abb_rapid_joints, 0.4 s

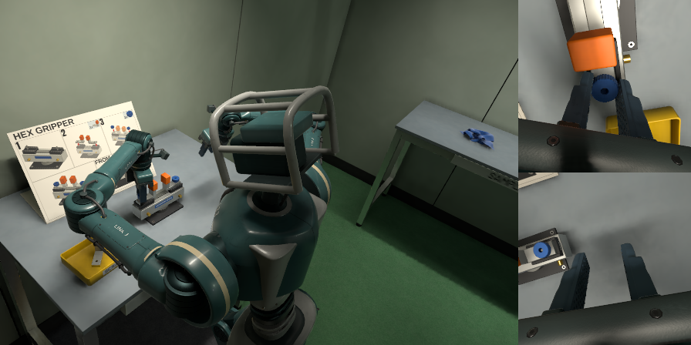R joints 104 67 -89 123 -100 87 63, 450 -283 198, 42 -6 -91, -14 -99 0, 35. L joints 90 5 -88 70 -90 92 -48, 501 -33 106, 0 -1 -100, -91 41 0, 25. Torso joints 388. Base. Camera -244 567 916, 39 -71 -58, -80 -57 16
T_ROB_R: MoveAbsJ [104.0,67.3,-89.0,122.7,-100.0,87.5,63.0], vmax, fine, tool0;
T_ROB_R: g_MoveTo 34.6;
T_ROB_L: MoveAbsJ [89.9,4.6,-87.7,70.4,-90.5,91.9,-48.3], vmax, fine, tool0;
T_ROB_L: g_MoveTo 24.7;
Set_torso [387.6];
Set_base [0.0,0.0,0.0];

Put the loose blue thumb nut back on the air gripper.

T_ROB_R: MoveAbsJ [104.0,67.2,-89.0,122.6,-100.0,87.5,63.0], vmax, fine, tool0;
T_ROB_L: MoveAbsJ [89.9,5.0,-88.0,71.0,-90.6,91.1,-102.7], vmax, fine, tool0;
T_ROB_L: g_MoveTo 15.7;
Set_base [-0.1,0.0,0.0];
